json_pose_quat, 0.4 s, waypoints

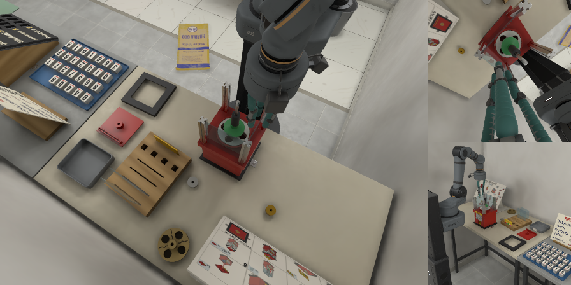R 463 140 275, -2 0 -100, -3 -100 0, 24. Base. Camera 755 191 754, -35 -21 -91, -50 86 -1
{"arm": {"position": [0.463, 0.140, 0.275], "rotation": [0.001, -1.000, 0.013, 0.008], "gripper": 0.024}, "base": [0.000, 0.000, 0.000]}

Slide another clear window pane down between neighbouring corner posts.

{"arm": {"position": [0.512, 0.091, 0.303], "rotation": [0.000, -0.973, 0.231, 0.003], "gripper": 0.025}}
